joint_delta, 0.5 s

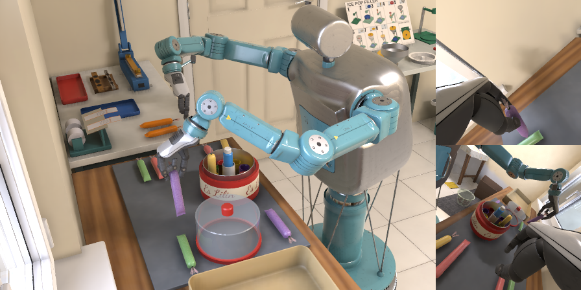R joints 117 46 -84 83 122 -78 -44, 569 -187 209, 1 0 -100, 12 99 0, 16, tips 15 25 124, 16 69 126, 6 44 74. L joints 103 21 -55 64 52 -87 31, 723 169 222, 1 -3 -100, -100 5 -1, 10, tips 15 -29 125, 15 -64 126, 7 -44 69. Torso joints 164. Base. Camera 1002 1188 928, -32 -80 -51, -92 40 -4

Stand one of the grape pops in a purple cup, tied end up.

R500500500501500500500499t500499500i500499500m500500500 L457555571801567388739490t500495499i500505499m500500500 B500500500
